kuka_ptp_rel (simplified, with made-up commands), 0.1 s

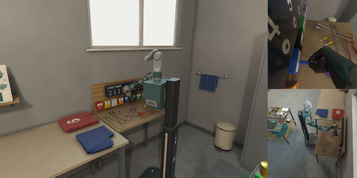R joints 94 41 -122 83 -110 81 4, 607 -312 875, 49 -5 -87, -53 -81 -25, 0, tips 15 42 123, 25 56 127, 5 46 122, -10 43 55, -22 42 51. Torso joints 706. Base. Camera -600 1145 1556, 59 -76 -26, -79 -61 0

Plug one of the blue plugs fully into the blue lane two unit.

PTP_REL {A1 0.13, A2 0.40, A3 -0.07, A4 1.17, A5 -0.27, A6 0.30, A7 0.74}
SET_thumb({thumb_x -1.2, thumb_y -17.2, thumb_z 5.1})
SET_index({index_x 1.8, index_y 12.9, index_z 3.3})
SET_middle({middle_x 0.5, middle_y 10.1, middle_z 2.3})
SET_ring({ring_x 0.0, ring_y -0.1, ring_z 2.2})
SET_little({little_x 0.5, little_y -0.6, little_z 3.6})
SET_base({forward 0.5, left -0.1, turn_left 0.02})
